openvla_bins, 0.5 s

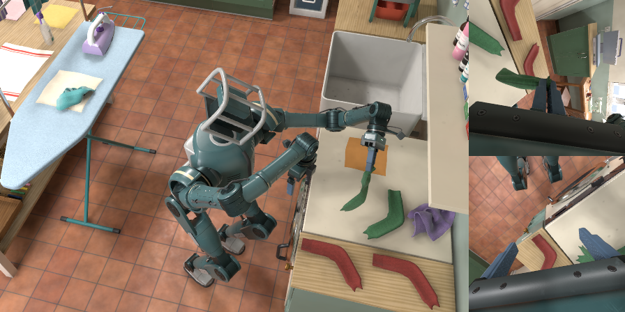R 233 89 1647, 0 61 79, 61 -62 49, 110. L 481 44 1636, -20 98 -3, -56 -14 -82, 5. Base. Camera 2458, 0 -61 -79

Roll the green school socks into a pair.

128 128 128 128 128 128 255 144 136 122 116 195 124 13 128 128 128
